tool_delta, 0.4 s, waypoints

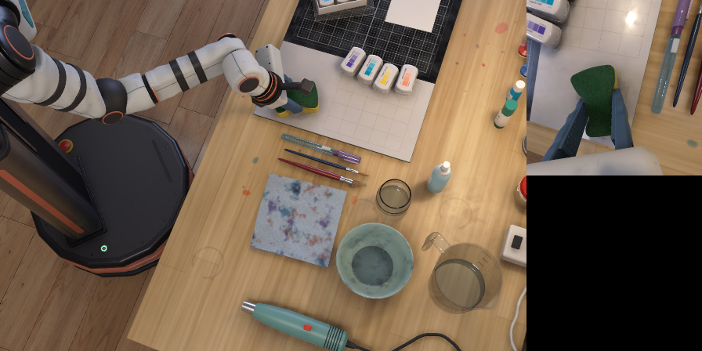R -33 1321 626, 46 88 6, 12 0 -99, 41. Camera 1351, -7 94 33, 100 8 0

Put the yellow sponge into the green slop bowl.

R494502499500499500498
